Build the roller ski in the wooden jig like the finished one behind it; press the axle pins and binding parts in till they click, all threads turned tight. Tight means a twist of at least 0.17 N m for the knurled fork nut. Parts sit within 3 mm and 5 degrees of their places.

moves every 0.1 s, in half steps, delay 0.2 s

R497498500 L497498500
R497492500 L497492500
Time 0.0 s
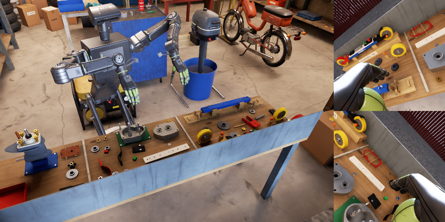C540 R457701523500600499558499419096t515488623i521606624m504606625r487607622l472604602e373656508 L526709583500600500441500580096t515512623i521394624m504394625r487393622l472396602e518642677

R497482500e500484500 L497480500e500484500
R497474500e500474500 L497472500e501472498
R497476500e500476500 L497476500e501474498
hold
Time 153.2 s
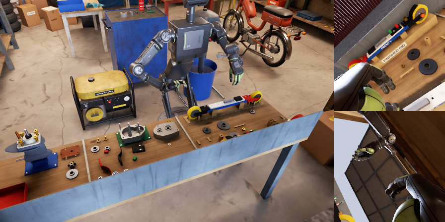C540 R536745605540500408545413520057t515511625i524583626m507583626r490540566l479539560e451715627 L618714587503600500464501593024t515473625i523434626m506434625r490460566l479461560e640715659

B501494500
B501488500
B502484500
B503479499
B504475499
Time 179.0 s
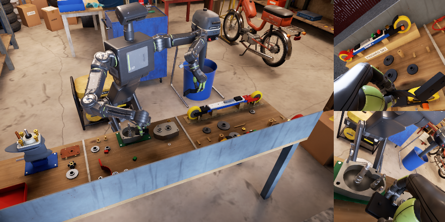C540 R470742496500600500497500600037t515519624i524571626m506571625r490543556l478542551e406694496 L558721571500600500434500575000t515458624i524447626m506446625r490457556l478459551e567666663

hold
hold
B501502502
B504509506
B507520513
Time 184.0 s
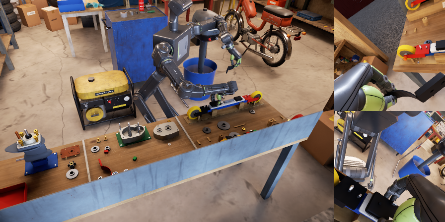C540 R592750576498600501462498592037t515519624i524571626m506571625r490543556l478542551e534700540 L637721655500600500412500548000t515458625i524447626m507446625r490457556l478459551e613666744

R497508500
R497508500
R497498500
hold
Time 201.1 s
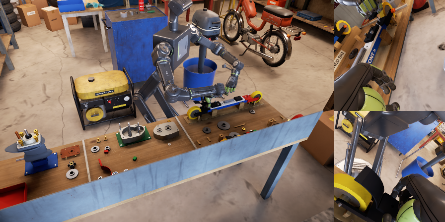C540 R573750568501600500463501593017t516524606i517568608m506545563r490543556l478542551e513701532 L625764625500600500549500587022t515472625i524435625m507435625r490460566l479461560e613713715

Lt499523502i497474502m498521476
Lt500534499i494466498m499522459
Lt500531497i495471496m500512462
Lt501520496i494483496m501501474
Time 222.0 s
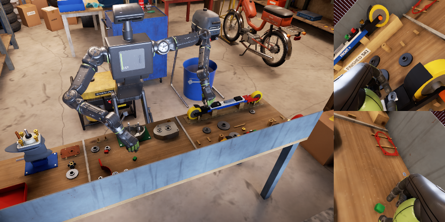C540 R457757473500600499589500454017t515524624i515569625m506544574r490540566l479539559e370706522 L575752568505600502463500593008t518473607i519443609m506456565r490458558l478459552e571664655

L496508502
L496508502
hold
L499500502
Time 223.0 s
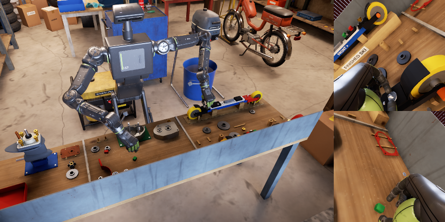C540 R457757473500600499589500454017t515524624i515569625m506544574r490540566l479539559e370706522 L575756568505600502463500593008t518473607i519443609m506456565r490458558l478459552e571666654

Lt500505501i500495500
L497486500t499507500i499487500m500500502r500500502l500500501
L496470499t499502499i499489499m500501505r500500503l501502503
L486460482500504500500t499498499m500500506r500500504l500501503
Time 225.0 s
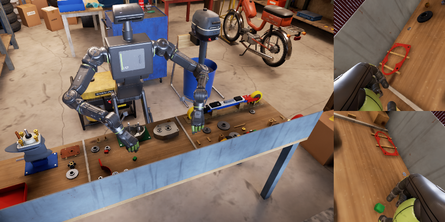C540 R457758473500600499589500454017t515524624i515569625m506544574r490540566l479539559e370706522 L546751499501600501518499598015t517474607i517431608m506457574r490460566l479462559e561705595

L498518499
hold
hold
hold
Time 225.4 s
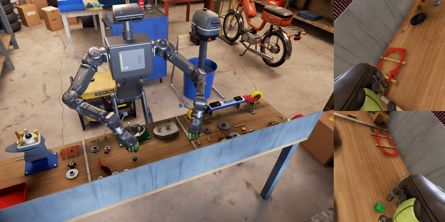C540 R457757473500600499589500454017t515524624i515569625m506544574r490540566l479539559e370706522 L544757495500600500524500597015t517474607i517431608m506457574r490460566l479462559e559707593

Lt500501501i500499502m500500501
L499498502t501506509i500492511m499499512
Lt500519517i501478517m498486534
Lt499531516i504469514m499456548
Lt498531508i506473505m501442538
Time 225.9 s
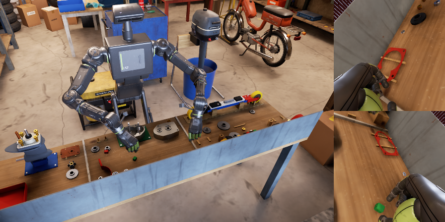C540 R457758473500600499589500454017t515524624i515569625m506544574r490540566l479539559e370706522 L544757495500600500524500597021t518478612i517426615m506457581r490460566l479462559e559707594

Lt498519500i506486499m502451518
Lt498509498i504495499m502473502
Lt499503499
hold
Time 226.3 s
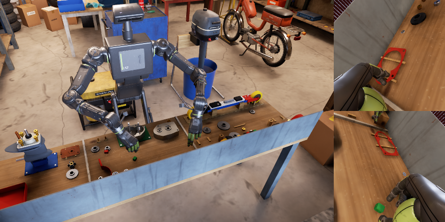C540 R457758473500600499589500454017t515524624i515569625m506544574r490540566l479539559e370706522 L544757495500600500524500597096t516510624i523398625m506400626r490460566l479462559e559707594

R502508497 Lt500487501i500512501m500512500
R509524489 Lt500488501i500515501
R513540487 Lt500486501i500513501m500512500
R511550486500502500500 Lt500489500i500510500m500512500
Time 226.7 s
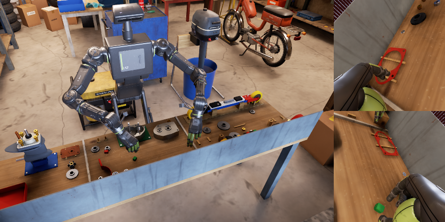C540 R458759472500600499589500454017t515524624i515569625m506543574r490540566l479539559e372707522 L544757495500600500524500597090t515506624i524402626m507400625r490460566l479462559e559707594

R507548490 Lt500488500i500511500m500512500
R502534497 Lt500487500m500512500
R499520502 Lt500489500i500510500m500512500
Lt500490500i500512500m500512500
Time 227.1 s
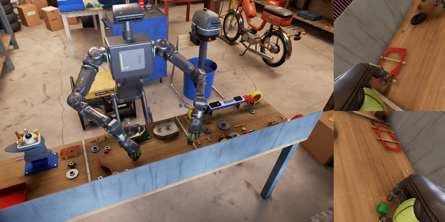C540 R460769469500600500589500454017t515524624i515569625m506544574r490540566l479539559e377711523 L544757495500600500524500597060t515491625i524417626m507416625r490460566l479462559e559707594

R499500502 Lt500491500i500512500m500512500
Lt500491500i500506500m500505500
Rt500505500i500495500 Lt500497500i500505500m500505500
Lt500497500
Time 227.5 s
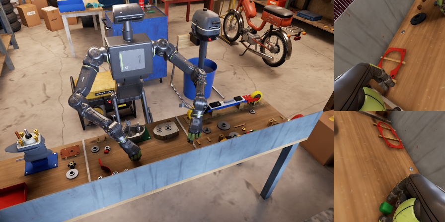C540 R460771469500600499589500454017t515524624i515569625m506544574r490540566l479539559e377711523 L544757495500600500524500597034t515479625i524430626m507430626r490460566l479462559e559707594

R499498502t500505500i500495500 Lt500498499i500504499m500502499
Rt500504500i500495500 Lt501490498i499506498m500505498r500500499l500499499
Rt500504500i501495500 Lt500496499i500502499m500502499r499500500l500499500
Ri501495500 Lt501491498i499504499m499505499r500500498l500499499
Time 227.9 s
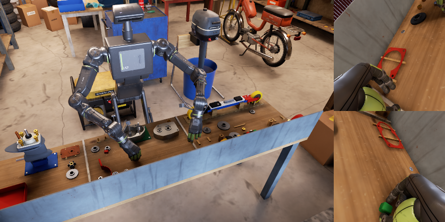C540 R460771469500600499589500454010t515529624i515565625m506543574r490540566l479539559e377711523 L544757495500600500524500597026t515474624i524434625m507433625r490460566l479462559e559707594

Rt500504500i501494500 Lt499503501i500497501m500498501r500500501l500500501
Rt500503499i500496499
Rt501511497i501488496m500500498r500501498l500500498
Rt502519493i503482492m500500497r500500497l501500497
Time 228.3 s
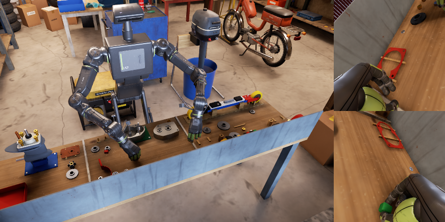C540 R460771469500600499589500454005t515531625i516560626m506543574r490540566l479539559e377711523 L544757495500600500524500597018t516469623i523436625m506436624r490460565l478461559e559707594

Rt502521492i503481492 Ll501500500
Rt502522492i504480492m500500497r500500497l501501497
Rm500500497r500500497
Rm500500497l500500498
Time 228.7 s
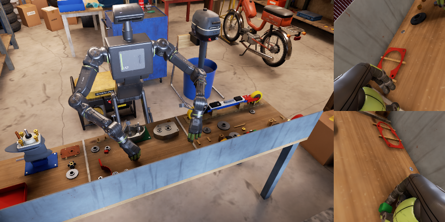C540 R460771469500600499589500454003t516533624i516559625m506544572r491540563l479539557e377711523 L544757495500600500524500597023t515472624i523434625m507434625r490460566l479461560e559707594

Ri501479491m500500497r500500497l500500498
hold
Rt506520493m500500497r500500497l500501498
R498486503
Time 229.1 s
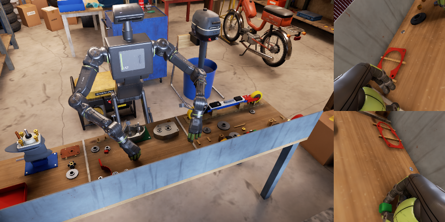C540 R460771469500600499589500454002t513534624i520559626m506544568r491540560l479540554e377711523 L544757495500600500524500597023t515472624i523434625m507434625r490460566l479461559e559707594

R494468505500498500500t507520493m500500497r499501498l500501498
R477450510500490500500
R453442522500478500500
R430440532500470500500t506521493m500501498r500501499l500501499
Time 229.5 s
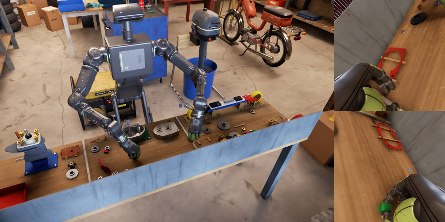C540 R459767470500600499589500455003t514534624i520559626m506544565r490541558l479541552e374709522 L544757495500600500524500597023t515472624i523434625m507434625r490460566l479461559e559707594

R416442536501468498500e421462515
R411446540501468498500
R413448541503468500500t506521492r500502499
R422454539502468501500
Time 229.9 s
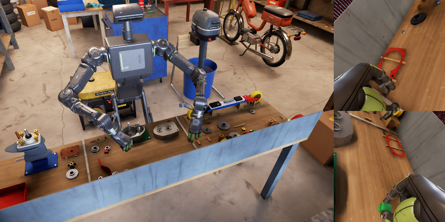C540 R444755476500600499597499475003t516534624i520559626m506545563r490542557l478542551e357701526 L544757495500600500524500597023t515472624i523434625m507434625r490460566l479461559e559707594

R434462530502468501500
R457474520503476500500
R483486509
R496496502500496500500
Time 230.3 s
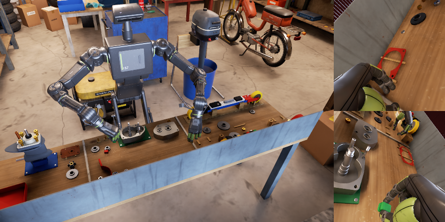C540 R428746483500600499600500497003t517533624i520559626m506545563r490543556l478542551e347697530 L544757495500600500524500597023t515472624i523434625m507434625r490460566l479461559e559707593

hold
R500498503t505521492
B500500497
B501498488
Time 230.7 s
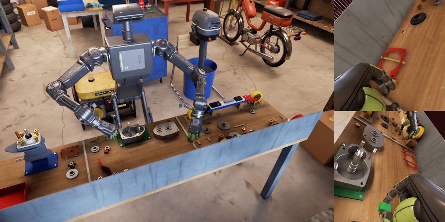C540 R427746484500600500600500501003t518533624i520559626m506545563r490543556l478542551e347696530 L544757495500600500524500597023t515472624i523434625m507434625r490460566l479461559e559707593

B502496475
B503494463
B504492452
B505491442
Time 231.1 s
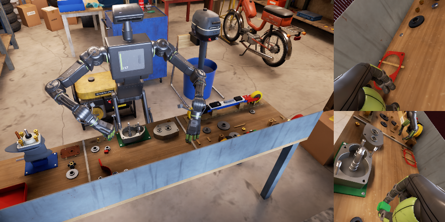C540 R420745484500600500600500496004t520533624i520559626m506545563r490543556l478542551e340696536 L537757489500600500529500596023t515472624i523434625m507434625r490460566l479461559e556707584

B505490434
B505488428
B505488425
B506488424
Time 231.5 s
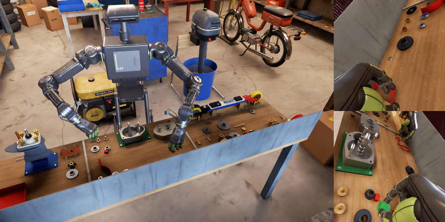C540 R393746487500600500597500478004t520533624i520559626m506545563r490543556l478542551e323696553 L509757471500600500545500589023t515472624i523434625m507434625r490460566l479461559e544707560

B506488425
B505488429
B505490434
B504491443
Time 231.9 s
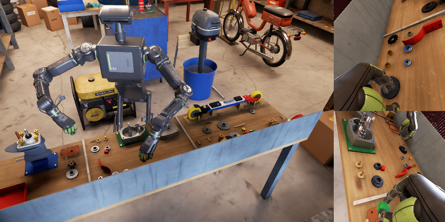C540 R360746497500600500590500456004t520533624i520559626m506545563r490543556l478542551e307696578 L469757456501600500564500577023t515472624i523434625m507434625r490460566l479461559e524707534

B504493453
B503494464
B502496476
B501498489
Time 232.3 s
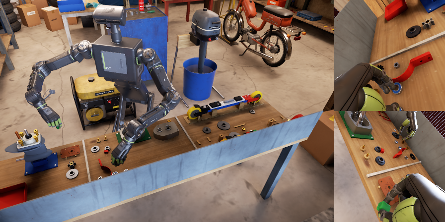C540 R338746509500600500582500442004t520533624i520559626m506545563r490543556l478542551e300696595 L440756451501600500576500565024t515472624i523434625m507434625r490460566l479461559e508707520

hold
hold
hold
hold
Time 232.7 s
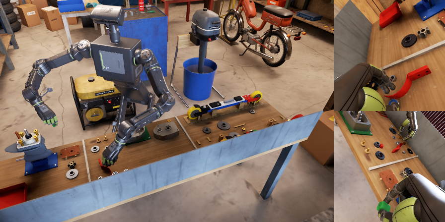C540 R334746512500600500580500440004t520533624i520559626m506545563r490543556l478542551e299696598 L434757450501600500578500563024t515472624i523434625m507434625r490460566l479461559e506707519

Rt501521492
hold
hold
hold
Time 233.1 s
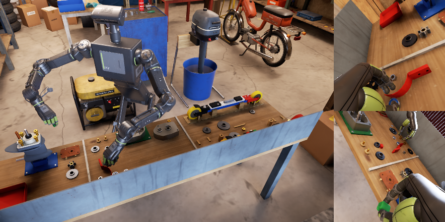C540 R335746512500600500580500440004t520533624i520559626m506545563r490543556l478542551e299696598 L434757450500600500578500563024t515472624i523434625m507434625r490460566l479461559e506707519

L493516492500502500500
L485536483
L483548479500502500500
L485550483498504499500
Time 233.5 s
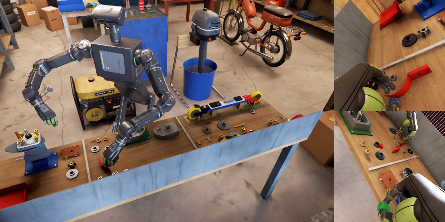C540 R335745512500600500580500440004t520533624i520559626m506545563r490543556l478542551e299696598 L433759449501600500578500562024t515472624i523434625m507434625r490460566l479461559e503709518

L492542491498502499500
L498530499
L503516502
hold
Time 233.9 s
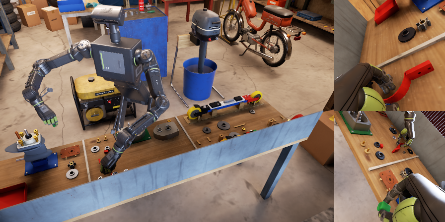C540 R334746512500600500580500440004t520533624i520559626m506545563r490543556l478542551e299696598 L430769445501600500579499561024t515472624i523434625m507434625r490460566l479461559e496712518

hold
Lt500495500i500505500m500504500
hold
Lm500505500
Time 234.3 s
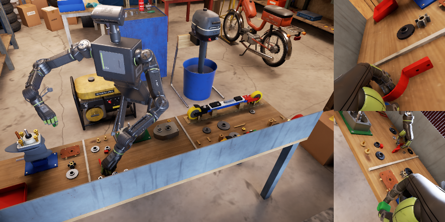C540 R335745512500600500580500440004t520533624i520559626m506545563r490543556l478542551e299696598 L431771445501600500579499561022t515472624i523435625m507434625r490460566l479461559e496712518

Lt500496500i500505500m500505500
Lt500496500i500505500m500505500
Lt500496500i500505500m500505500
Lt500496500i500505500m500505500
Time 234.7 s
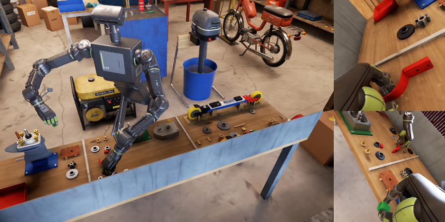C540 R335746512500600500580500440004t520533624i520559626m506545563r490543556l478542551e299696598 L431771445501600500579499561010t515466624i523441626m507441625r490460566l479461559e496712518

Lt500496500i500505500m500505500
Lt500496500i500505500m500505500
Lt500496500i500504500m500505500
Lt500497499i500502499m500501499
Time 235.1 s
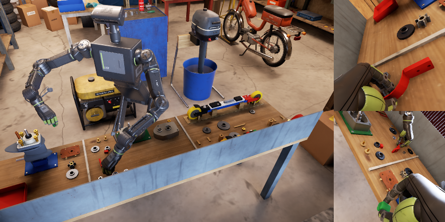C540 R335746512500600500580500440004t520533624i520559626m506545563r490543556l478542551e299696598 L431771445501600500579499561001t515462625i524446626m507446626r490460566l479461559e496712518

Lt501490496i499505497m499504497r500500498l500500498
Lt502484493i498507496m499506495r500500497
Lt502483493i498508497m499507496l501500497
Lm499508496r500500497
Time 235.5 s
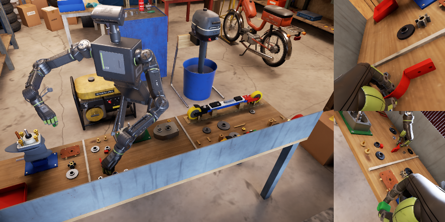C540 R335746512500600500580500440004t520533624i520559626m506545563r490543556l478542551e299696598 L431771445501600500579499561000t515461624i524448625m506447625r490460565l479461558e496712518

Li498508497r500500497l501499497
hold
Lr500500497l500500498
L502498501r500500497l500500498
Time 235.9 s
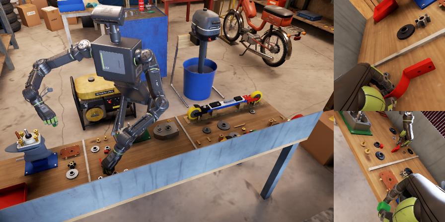C540 R335746512500600500580500440004t520533624i520559626m506545563r490543556l478542551e299696598 L431771445501600500579499561000t515460624i524448625m506447625r490460561l479460555e496712518

hold
hold
Lr500499498l500499498
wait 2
L503498502m500507497r499499499l500499499
hold
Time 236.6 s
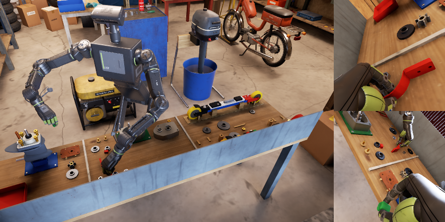C540 R335746512500600500580500440004t520533624i520559626m506545563r490543556l478542551e299696598 L431771445501600500579499561000t515460624i523448625m506447625r490459557l479459551e496712518

hold
Lr500498499
hold
R502480501 L503488502
R502448501 L502472504
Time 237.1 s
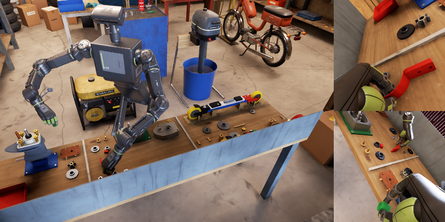C540 R335746512500600500580500440004t520533624i520559626m506545563r490543556l478542551e299696598 L431771445501600500579499561000t515460624i523448625m507447625r490457556l478458551e496712518

R502416501 L504452511
R503400502 L509436525
R502402501 L513424535
R502416501 L515420547
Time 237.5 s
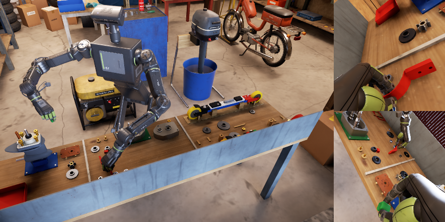C540 R335730512500600499580500440004t520533624i520559626m506545563r490543556l478542551e298692597 L432762448501600499579499561000t515460624i524448625m507447625r490457556l478458551e501709518

R502442501 L517418553
R502474501 L518420555e548466507
L517422553
L517424553
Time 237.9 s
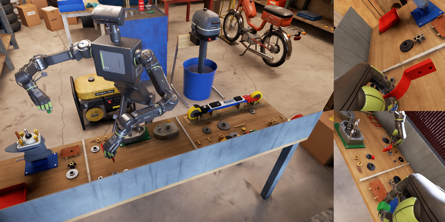C540 R335718512500600500580500440004t520533624i520559626m506545563r490543556l478542551e298688595 L435745458501600499579500561000t515460624i524448625m507447625r490457556l478458551e513704520

R500498503 L513432548
L512444540
L508462526503502500500
L504482511
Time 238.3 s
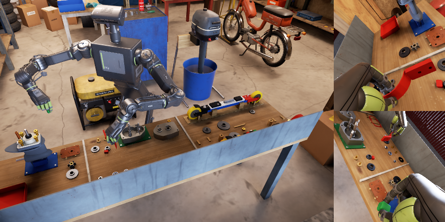C540 R335718512500600500580500440004t520533624i520559626m506545563r490543556l478542551e298688595 L438731468501600499579500561000t515460624i524448625m507447625r490457556l478458551e520698522

hold
L502498501
hold
B498502502
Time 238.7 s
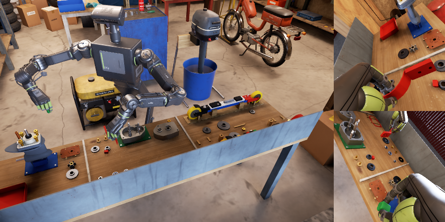C540 R334718512500600500580500440004t520533624i520559626m506545563r490543556l478542551e298688595 L438729469501600500579499561000t515460624i524448625m507447625r490457556l478458551e520697522

B493508510
B486516520
L509496505499500502500 B479525530
B472533540
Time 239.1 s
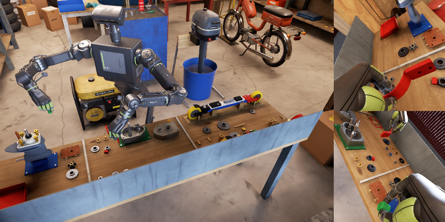C540 R340719511501600500581499442004t520533624i520559626m506545563r490543556l478542551e302688593 L445729471502600500578498563000t515460624i524448625m507447625r490457556l478458551e527697527

B465539548
B461543554
L499498502 B458546558
Lt503485495m499508496 B456548561
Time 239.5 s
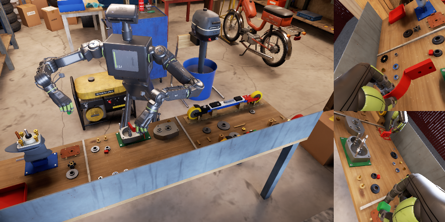C540 R376718509500600500589500454004t520533624i520559626m506545563r490543556l478542551e325688585 L485729485501600500568499573000t515460624i524448625m507447625r490457556l478458551e558697551

B454549562
B455548561
B458546558
B462542554
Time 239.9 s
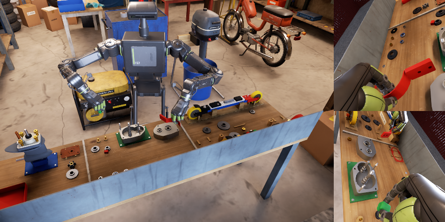C540 R420718515500600500596500471004t520533624i520559626m506545563r490543556l478542551e356688580 L532729510501600500554499584000t515460624i524448625m507447625r490457556l478458551e591697589

B467537547
L493498500 B472531539
B479524530
B487515519
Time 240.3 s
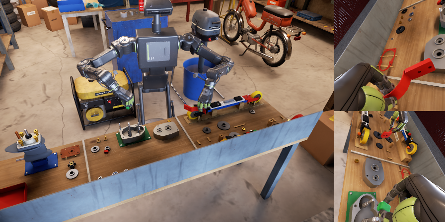C540 R454718524500600500599500485004t520533624i520559626m506545563r490543556l478542551e382688579 L566729537501600500541499591000t515460624i524448625m507447625r490457556l478458551e612697622

B494507509
B498505505
B499511509
B497522518
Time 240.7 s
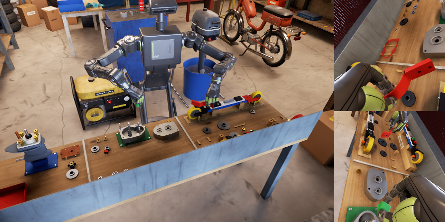C540 R463718527500600500599500489004t520533624i520559626m506545563r490543556l478542551e389688580 L573729544501600500537499593000t515460624i524448625m507447625r490457556l478458551e617697631

B494533528
B491541535
B490548541
B489554546
